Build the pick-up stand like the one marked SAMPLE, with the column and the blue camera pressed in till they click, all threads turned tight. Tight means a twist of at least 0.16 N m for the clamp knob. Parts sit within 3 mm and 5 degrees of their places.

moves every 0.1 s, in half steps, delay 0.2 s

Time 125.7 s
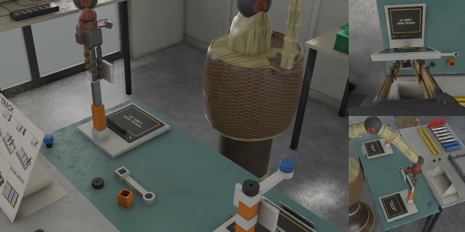C533 R427687605501600501567500426039e505550623

R501554501
R503556503
R503558503
R503558503
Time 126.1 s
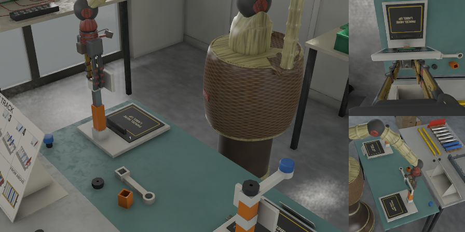C533 R427698605502600501567500426039e500555622

R503554503
R503550503
R503538503
R503524503
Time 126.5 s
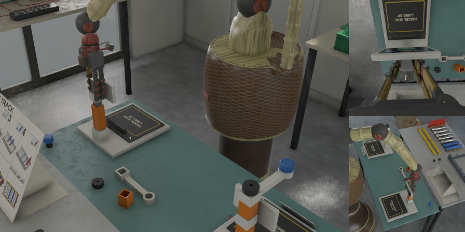C533 R427710605501600501567500426039e495562621

R503508503
hold
hold
hold
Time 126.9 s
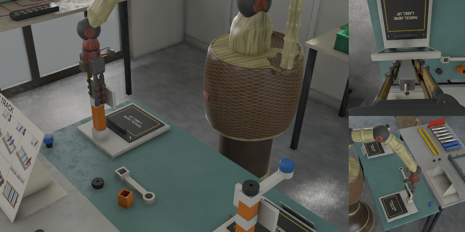C533 R427713605501600501567500426039e494564621

hold
R503504503501500499519
hold
R503504503
R503504503500500500500
hold
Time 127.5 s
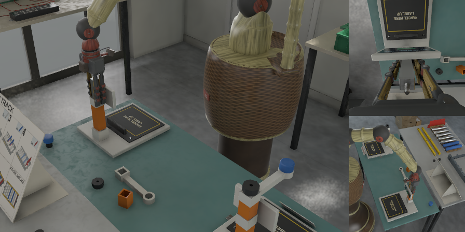C533 R427713605502600501567500426042e493565621

hold
hold
hold
R501488501
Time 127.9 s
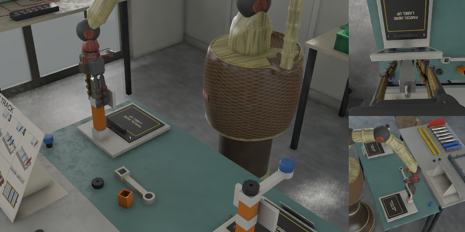C533 R427714606501600501567500426058e493564621

R501474501
R501446501
R501416501
R500388500
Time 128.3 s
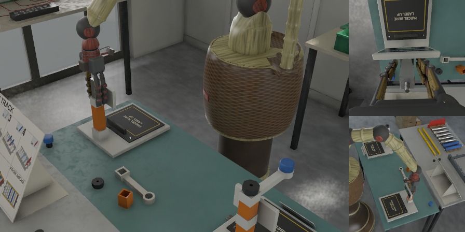C533 R427709606502600501567500426058e495562621

R501374501
R503378497500500500512
R505394490501498499500
R514430471500492497500
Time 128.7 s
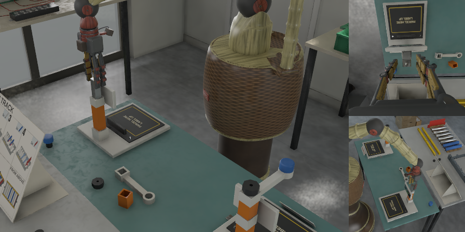C533 R427686605501600501567500426058e505549623

R523470442500484497500
R537512415499472499500
R543542399500454500500
R545560395500440500500
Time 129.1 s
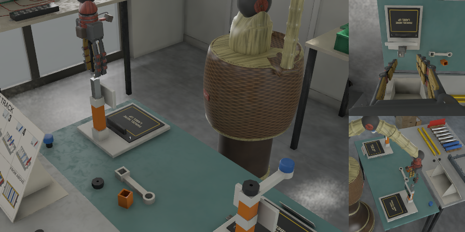C533 R431679595501600501575500434067e510546619

R546570396499432499500
R545570397497430500500
R545572400497428500500
R543570399497428500500
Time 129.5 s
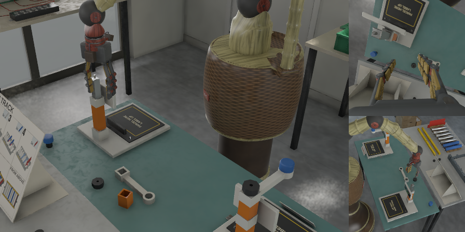C533 R439692573502600502596499472070e508552607

R543570399497428500500
R545570397497428500500
R545570397496428501500
R543572399497428500500
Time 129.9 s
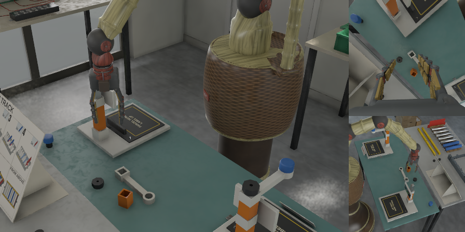C533 R447707552501600502598498522070e507562593

R543572399497430500500
R543572402497430500500
R541574406496430501500
R535574417496438501500
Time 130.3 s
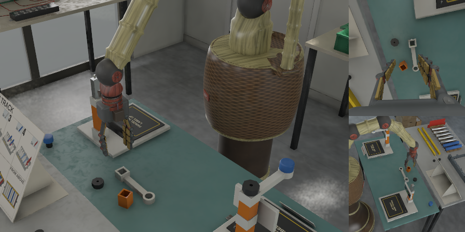C533 R455722532501600502576498565070e507575578

R529570433497452500500
R519558456497470500500
R511542476
R505524493496496501500
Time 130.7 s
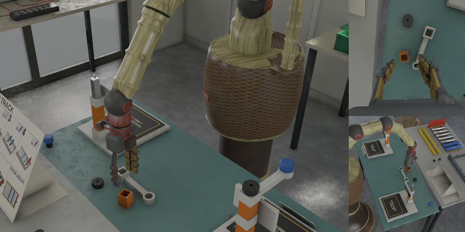C533 R461737517501600502549498587070e508588568

R503508500
hold
hold
hold
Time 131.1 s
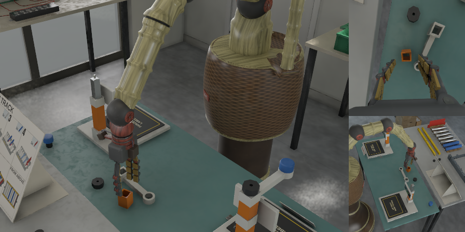C533 R462741516501600501547499588070e508591567

hold
R496508504
R493522504501500501500
R494540505
R497546503500500500480
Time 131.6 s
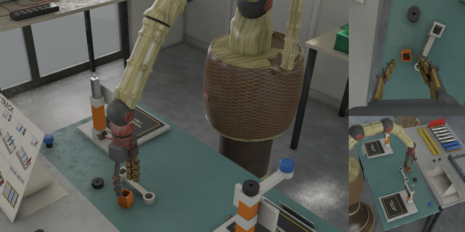C533 R461742516501600500547499588070e507593566

R500542503500500500500
R500528503500500500460
R503512503500500500460
R501502504499500501460
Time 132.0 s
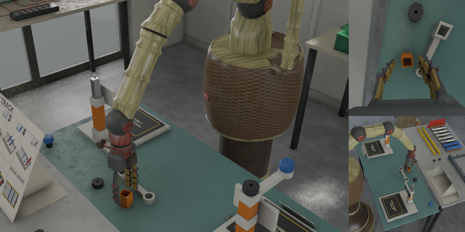C533 R460751516501600502547498588070e505600564

R503496503499500501460
R503496503500500500460
R501496501500500500460
R500498503500500500463
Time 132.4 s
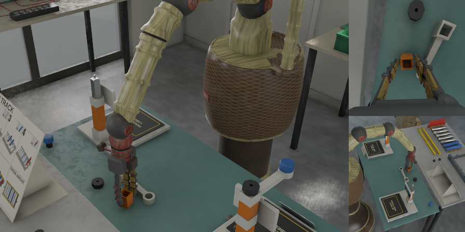C533 R460752516500600501547499588041e505601564

hold
hold
hold
R501494501
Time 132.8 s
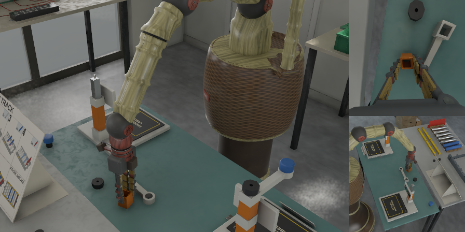C533 R460752516501600501547499588035e505601564

R501482501
R501464504
R493440519500502500500
R487420539500506500500
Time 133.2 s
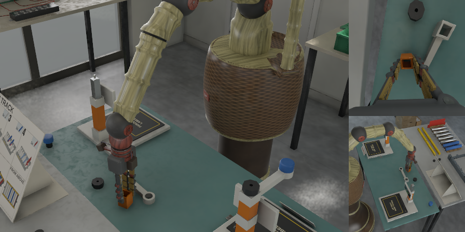C533 R460751516501600501547499588035e506599565

R477408564500518500500
R471404578500532500500
R464404589501546499500
R464406592501556499500
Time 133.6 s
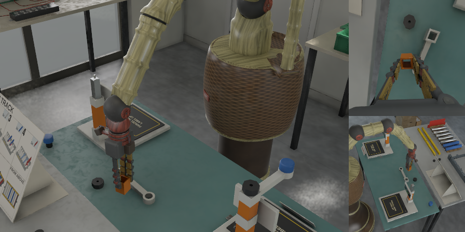C533 R457736525500600501554499584035e506583574

R466408593501562499500
R467408592503562500500
R464406592503564500500
R464406592501564499500
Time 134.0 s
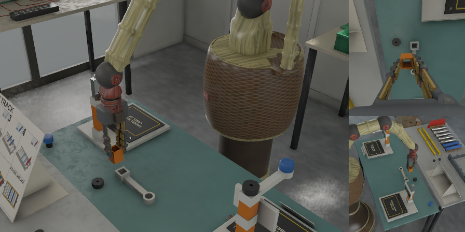C533 R450718543501600500582499558035e506568588

R463406593501564499500
R464408595501564499500
R466408593503564500500
R466408593501564501500
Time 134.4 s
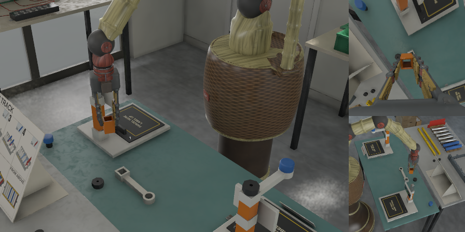C533 R443700561501600500598499518035e508556601

R464406592501564501500
R464406595501566499500
R464408595501566499500
R464414595501564499500
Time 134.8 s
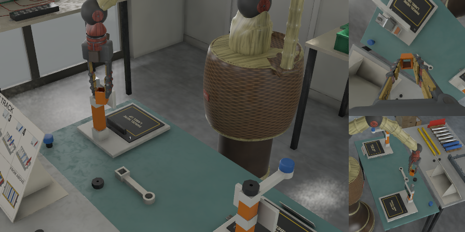C533 R436682579500600500597500474035e512546614

R464430592501556501500
R467454586501548501500
R475494568503536500500
R485528549501524499500
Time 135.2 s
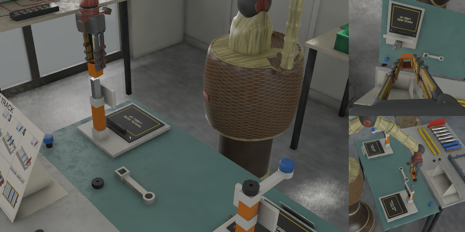C533 R429667597500600500578500437035e515541623

R492542526501512499500
R497532511501506501500
R501516504
hold
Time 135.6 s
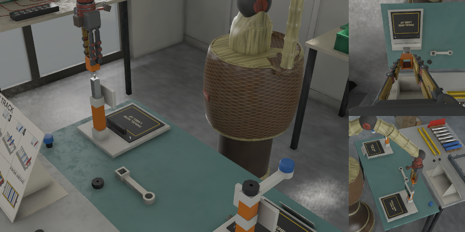C533 R426672606502600501567499426035e511544625

hold
hold
hold
hold
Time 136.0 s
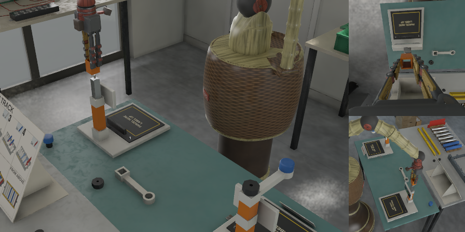C533 R427673606501600501567501426035e511544625

hold
hold
R506506500497500500500
R508516500497498500500
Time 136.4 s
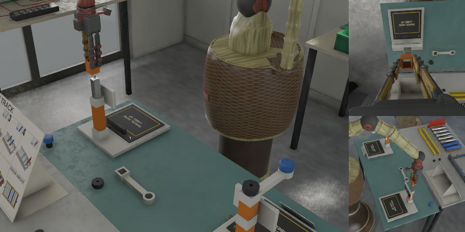C533 R426674606501600501567501426035e511544625

R507524502
R503522500
R503520500
R501516501
